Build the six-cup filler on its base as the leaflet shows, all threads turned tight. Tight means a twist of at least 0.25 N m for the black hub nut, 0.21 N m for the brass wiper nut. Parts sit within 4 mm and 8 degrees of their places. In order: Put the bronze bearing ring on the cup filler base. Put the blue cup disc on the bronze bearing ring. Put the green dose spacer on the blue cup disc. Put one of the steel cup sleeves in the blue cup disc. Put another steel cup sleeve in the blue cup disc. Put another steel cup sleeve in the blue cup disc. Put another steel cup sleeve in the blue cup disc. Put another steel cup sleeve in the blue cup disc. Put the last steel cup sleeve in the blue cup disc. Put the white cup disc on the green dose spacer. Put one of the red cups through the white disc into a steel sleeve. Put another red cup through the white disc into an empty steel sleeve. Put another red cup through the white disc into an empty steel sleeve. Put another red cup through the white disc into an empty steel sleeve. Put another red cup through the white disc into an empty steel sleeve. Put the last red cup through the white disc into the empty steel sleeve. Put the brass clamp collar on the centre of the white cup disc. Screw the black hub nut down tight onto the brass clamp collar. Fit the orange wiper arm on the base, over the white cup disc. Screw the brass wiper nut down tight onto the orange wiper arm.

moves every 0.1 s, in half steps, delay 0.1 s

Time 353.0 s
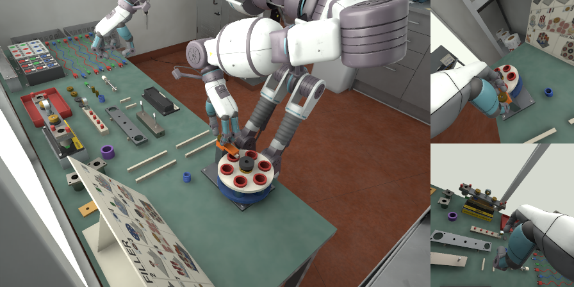C542 R415617492500600500408500460026t524526634i525590636m509554593e422568617 L510645421502600496440505580031t522468653i534416655m509417655e579551388

hold
hold
L500500500500504498500t500497500i500503500m500503500
L500500500500506500500t500495500i500505500m500505500
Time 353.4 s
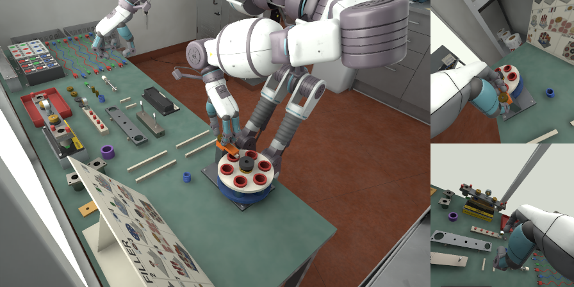C542 R415616492500600500408500460026t524526634i525590636m509554593e422568617 L510645421503600496440505580031t522467653i534416655m509417655e579551388

L500500500500510500500i500505500m500505500
L502500500500516500500t500496500i500505500m500505500
L502500500500528500500t499496500i500501500m500505500
L500500500500542500500t499500500i500501500m500501500e528488496
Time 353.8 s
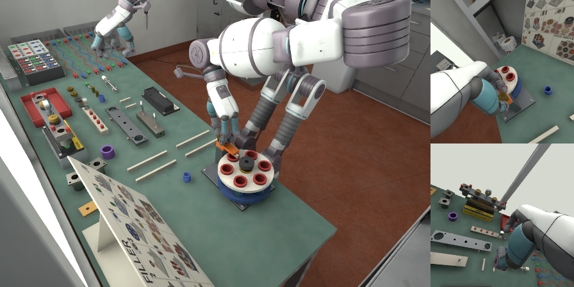C542 R415616492500600500408500460026t524526634i525590636m509554593e422568617 L511645421503600495448506585021t522463654i534421655m509422655e580551388

L500500500500566500500t500495499i499503499m500501499
L502500500500590500500t500491497i499505498m500503498e586484490
L504498499500602502500m500504498e617490492
L504498499500606502500t501490497i500505499m500504498e644500494
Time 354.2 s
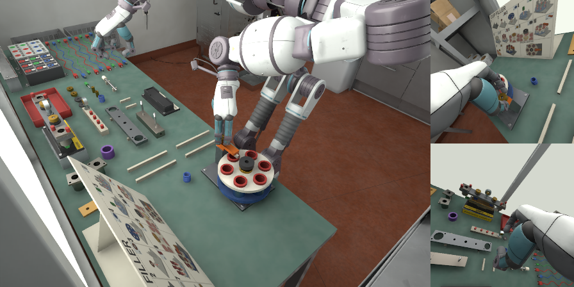C542 R415617492500600500408500460026t524526634i525590636m509554593e422568617 L511645421501600495501505600019t522462653i533422654m509423654e591548387

L504498499500604502500t501489497m500505498
L502498500503600503500i499505499e664530510
L502498498503592503500
L502498498501586504500e627530522
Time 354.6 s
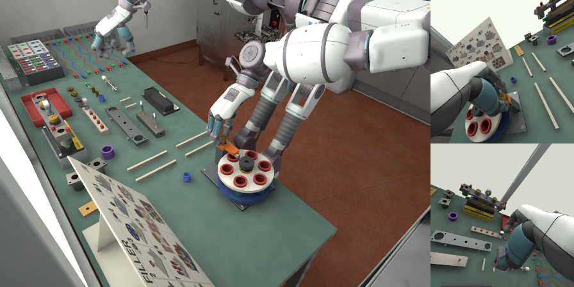C542 R415616492500600500408500460026t524526634i525590636m509554593e422568617 L511645421498600496570504572019t522462653i534422655m509423654e621550387

L502498498503578503500
L500498498502568502500
L500498498502560502500e540498514
L500498498504556501500
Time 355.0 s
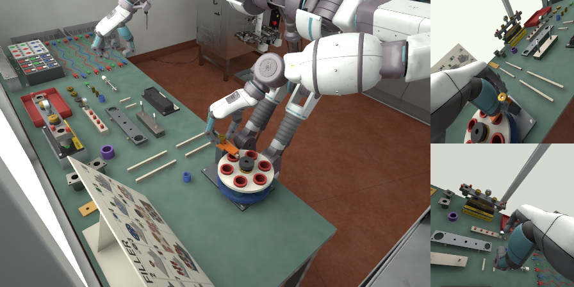C542 R415616492500600500408500460026t524526634i525590636m509554593e422568617 L511645421496600497597505524019t522462653i534422655m509423654e641555391

L500498498502552502500
L500498498502548502500e507500503
Re500498500 L500498498502546500500e502516498
L498498498500546500500e499526494
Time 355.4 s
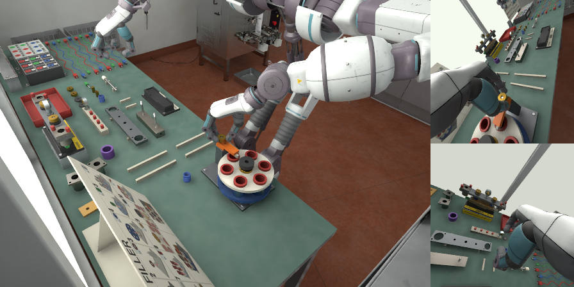C542 R415617492500600500408500460026t524526634i525590636m509554593e422568617 L511645420495600501599505486019t522462653i534422655m509423654e644553392

L498498498500546500500e490530492
L500500498500550500500e483538489
L498500498500556500500
L500500498500560500500
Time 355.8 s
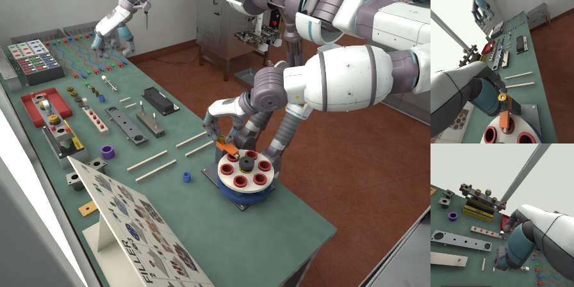C542 R415616492500600500408500460026t524526634i525590636m509554593e422568617 L511645420495600502587505451019t523462653i534422655m509423654e643559391

L498500498502566498500
L498500498502576498500t498490497i499506498
L498500500500586498500e412496480
L496500501500596498500
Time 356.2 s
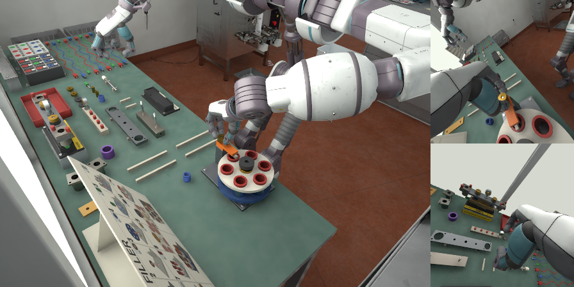C542 R415616492500600500408500460026t524526634i525590636m509554593e422568617 L511645420497600504551505414019t523461653i534422655m509423654e632562387

L496500501500602498500e378490485
L496500501500606498500
L497500503500608498500e375486498
L498500502497608497500
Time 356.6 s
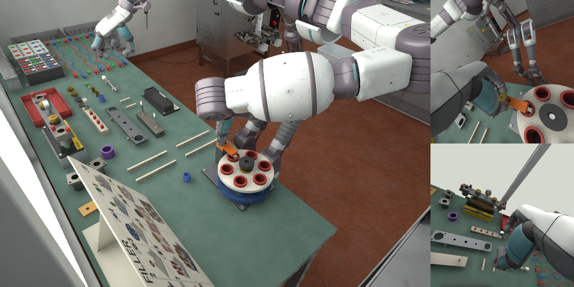C542 R415616492500600500408500460026t524526634i525590636m509554593e422568617 L510645420499600506478505403019t523462653i534422654m509423654e609561384

L497498503497606497500e388486510
L497498505497606497500e397470516
L499498504495606497500e410464519
L499498504496608499500e430474517
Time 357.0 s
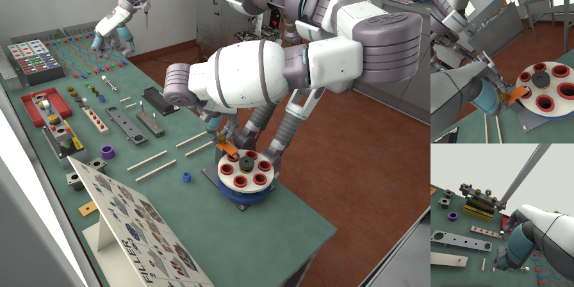C542 R415616492500600500408500460026t524526634i525590636m509554593e422568617 L510645420503600505416505447019t523462653i534422654m509423654e587557386

L499498504496600499500t497489498e444480516
L500498500495562497500
L501498496496524499500
L501500496
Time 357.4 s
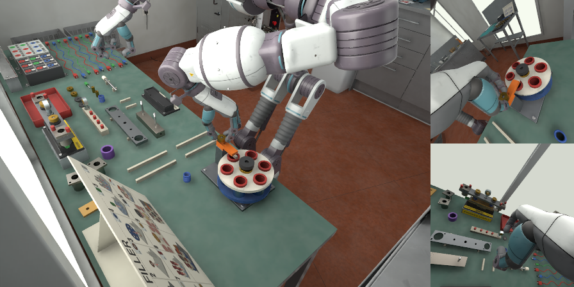C542 R415616492500600500408500460026t524526634i525590636m509554593e422567617 L510645421505600501400505501018t522461653i534420655m509425654e576553389

hold
Lt500493498i499506499m500501500
L501498496498498498500t500498500i500502500
L501500496498494498500t500501500i500499500m500499500
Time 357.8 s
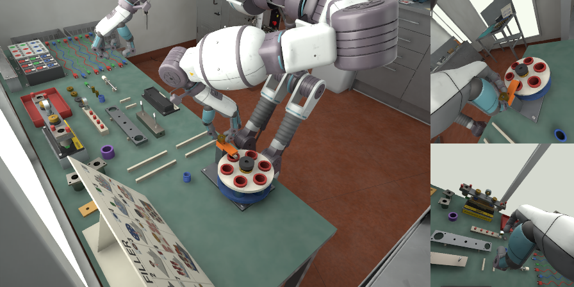C542 R415616492500600500408500460026t524526634i525590636m509554593e422568617 L510645421505600501400505501018t520461653i534420655m509425654e575552389

L501500496498488500500
L501500496498484500500t500501500m500499500
L501500496500474500500i500499500m500499500
L501500496500458500500t501503500i500497500m500497500e516502497
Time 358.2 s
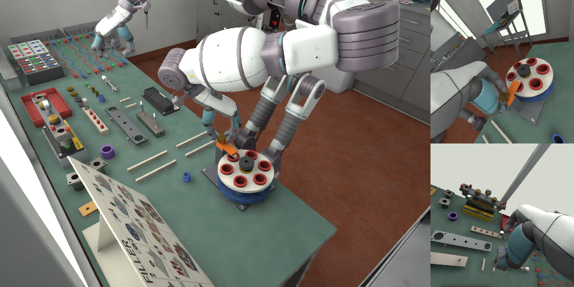C542 R415616492500600500408500460026t524526634i525590636m509554593e422568617 L510645421505600501401505491022t520464654i534419655m509423654e576553389

L501500496500432500500t501505500i500496500m500493500
L502500498500406500500i500498500m500493500e552516487
L503504497500394500500t501502500m500496501e574516484
L501498496500400500500
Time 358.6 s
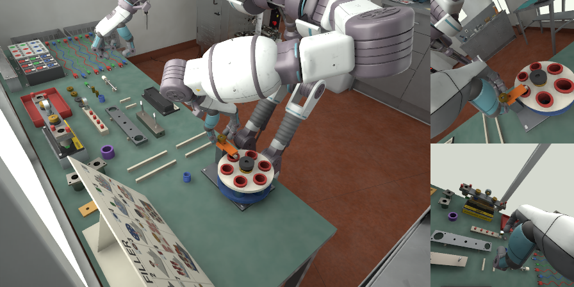C542 R415617492500600500408500460026t524526634i525590636m509554593e422567617 L510645421504600503421505439032t521468654i534416655m509416654e583555387

L501494496502438502500
L504502499502476502500
hold
hold
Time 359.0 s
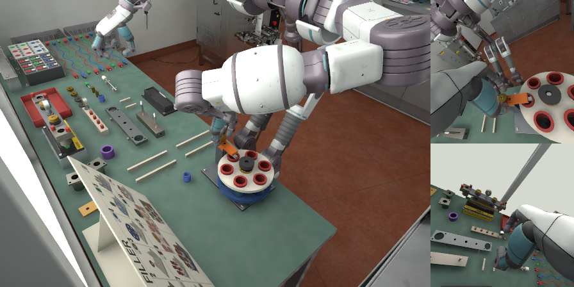C542 R415616492500600500408500460026t524526634i525590636m509554593e422568617 L511645420502600504449505414031t521468654i534416655m509416655e595558385

hold
hold
L502498498
L502498498
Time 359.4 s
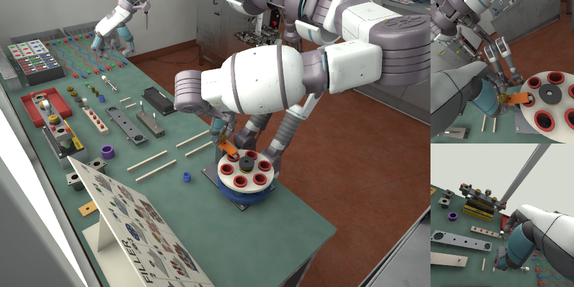C542 R415616492500600500408500460026t524526634i525590636m509554593e422568617 L510645420502600504449505414031t521468654i534416655m509416655e595558385

hold
hold
Lt500497500i500503500m500503500
Lt500493500i500506500m500506500
Li500507500
